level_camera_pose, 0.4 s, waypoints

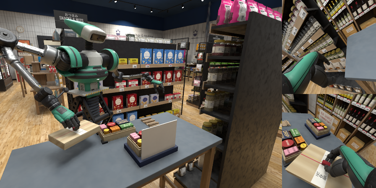R -352 374 699, 15 95 27, 87 0 -48, 11, tips 16 36 124, 23 61 125, 5 61 125, -10 43 56, -22 42 51. L 188 332 1308, 31 94 -16, -82 35 46, 27, tips 15 -18 125, 15 -76 126, 6 -43 74, -10 -40 66, -21 -39 59. Base. Camera 518, 0 26 97, 100 -1 0
R412594425515595527587500452011t500500500i500500500m500500500r500500500l500500500 L547583577531594484418535546027t500500500i500500500m500500500r500500500l500500500 B500500500

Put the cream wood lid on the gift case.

R422593434499595530600499504000t503520492i499489496m500490495l501500500
